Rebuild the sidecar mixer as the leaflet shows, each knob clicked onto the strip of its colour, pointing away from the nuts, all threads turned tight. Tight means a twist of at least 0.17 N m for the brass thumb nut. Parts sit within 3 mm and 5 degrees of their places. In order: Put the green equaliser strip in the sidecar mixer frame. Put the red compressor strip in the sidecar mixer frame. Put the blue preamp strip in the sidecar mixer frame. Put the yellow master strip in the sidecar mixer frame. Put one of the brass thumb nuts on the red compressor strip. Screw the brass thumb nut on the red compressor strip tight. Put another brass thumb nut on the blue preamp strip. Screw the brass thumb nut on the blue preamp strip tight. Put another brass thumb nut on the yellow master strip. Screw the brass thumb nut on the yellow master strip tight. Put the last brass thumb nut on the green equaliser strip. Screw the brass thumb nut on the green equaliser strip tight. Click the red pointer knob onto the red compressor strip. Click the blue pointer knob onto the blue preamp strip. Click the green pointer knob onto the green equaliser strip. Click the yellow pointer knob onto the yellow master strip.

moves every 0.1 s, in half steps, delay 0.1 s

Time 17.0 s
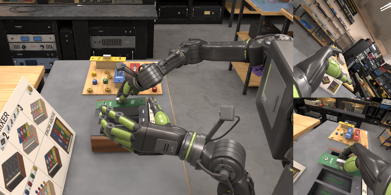C533 R479655492452588501496496600009t516535624i524559626m506559625r490543556l478542551e549620526 L492584380447491584583513553096t515512623i521394624m504394625r487393622l472396602e567664342

R511506498500500508500
R509502498
hold
hold
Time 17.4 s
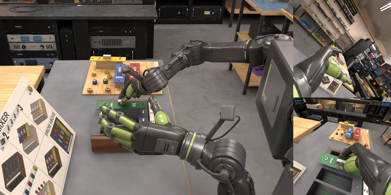C533 R480657492447585501496496600009t516535624i524559626m506559625r490543556l478542551e551622527 L493584381447491585583513553096t515512623i521394624m504394625r487393622l472396602e567664342

R504520502e501504501
R506542503501500501500e504516499
R506544503e506520497
R501532501t502514495i499493498m499493497e504514499
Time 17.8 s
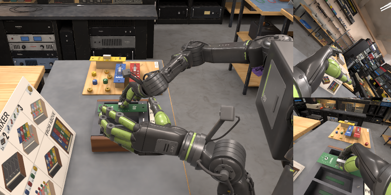C533 R480663492447585501496496600009t516535624i524559626m506559625r490543556l478542551e552625527 L492584380447491585583513553096t515512623i521394624m504394625r487393622l472396602e566664342

R501516501t500505499i500498499m500498499
Rt500499500i500501500m500501500
Rt500497500i500503500m500503500
R503500500t500495500i500505500m500505500
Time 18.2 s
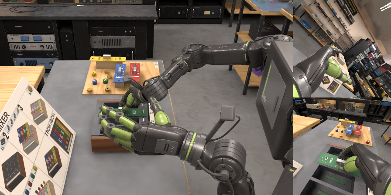C533 R480667492446584501496496600012t516534625i524561626m506560625r490543556l478542551e552626527 L493584380447491584583513553096t515512623i521394624m504394625r487393622l472396602e566664342

Rt500494500i500505500m500505500r500498503l500499504
Rt499496500r500497504l500499503
Ri500501500m500501500r500500505l501498505
Rr500500503l500500503
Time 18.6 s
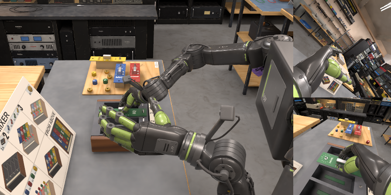C533 R480667492447585501496496600022t516528625i524566626m506565625r490541559l478541553e552626527 L492584380447491585583513553096t515512623i521394624m504394625r487393622l472396602e566664342

Rr500500502l500500503
Rr500500502l500500503
Rr500500502l501500502
Rr500500502
R503494503r500500502l501500501
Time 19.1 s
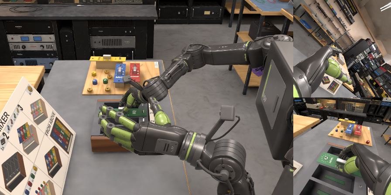C533 R480667492447585501496496600023t515528624i524566626m506565625r490541563l478540558e552626527 L492584380447491585583513553096t515512623i521394624m504394625r487393622l472396602e566664342

R502468509503496500500
R503442521509492498500t500496500i500504500m500504500l500499501
R506440557525478489500r500499501
R509456591538462479500t500497500e540440571
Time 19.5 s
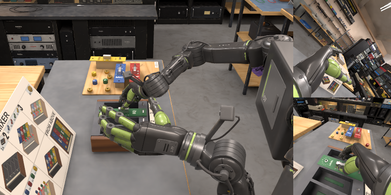C533 R481659496448585503490490599026t515526624i524568626m506567625r490541565l479539559e554620532 L492584380447491585583513553096t515512623i521394624m504394625r487393622l472396602e566664342

R511472611544454474500
R513482615544452471500
R514490614543450470500
R513492613541448468500e580462562
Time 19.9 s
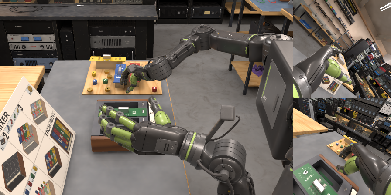C533 R483654517461591515458468585030t515524624i524570626m506569625r490540566l478539560e564611545 L493584381447491585583514553096t515512623i521394624m504394625r487393622l472396602e567664342

R511496611539448465500e575460551
R510498612536450462500
R511500614532450461500
R511500614530448459500
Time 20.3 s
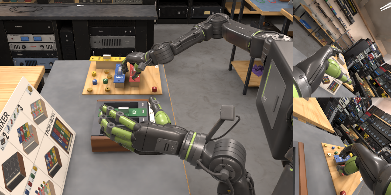C533 R485654543477592531422464551030t515524624i524570626m506569625r490540566l478539560e581604557 L493585381447491585583513553096t515512623i521394624m504394625r487393622l472396602e566664342

R510504612529448458500
R510508607526452457500
R508514587520460463500e501484501 Le501500501
R507516564513470472500
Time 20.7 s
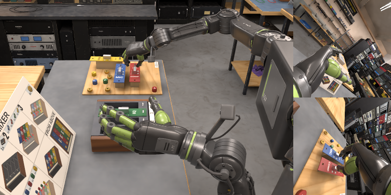C533 R488655569493589545401487511030t515524624i524570626m506569625r490540566l478539560e590601560 L493584381447491585583514553096t515512623i521394624m504394625r487393622l472396602e566664342

R503508533506484486500
hold
R503498497503500500500
hold
